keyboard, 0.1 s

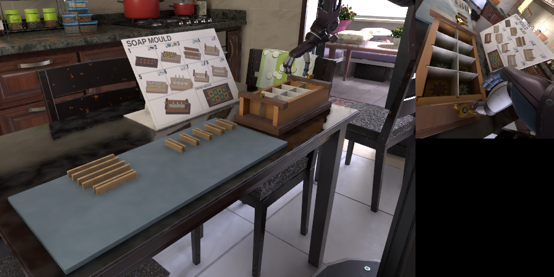R 330 288 1195, 0 100 0, -99 0 -13, 40, tips 17 15 105, 18 67 105, 3 68 105, -10 68 102, -23 70 92. Base. Camera 1166, 0 42 91, 100 1 0

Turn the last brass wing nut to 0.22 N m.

> d7 s2 q1 thumb -2 0 0
